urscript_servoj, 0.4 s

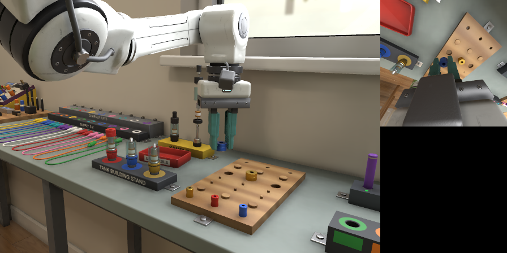R joints -76 42 67 83 -39 -99 -40, 759 246 80, 0 0 -100, 74 -67 0, 21. Torso joints 505. Base. Camera 277 -80 246, 74 63 -23, 65 -76 2
servoj([-1.3260, 0.7304, 1.1765, 1.4487, -0.6739, -1.7337, -0.7034])
rq_move(198)
set_torso([0.505])
set_base([0.000, 0.000, 0.0000])

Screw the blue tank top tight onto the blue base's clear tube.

servoj([-1.4453, 0.6532, 0.9658, 1.5281, -0.5516, -1.8878, -1.3960])
rq_move(220)
set_base([0.000, 0.000, -0.0001])
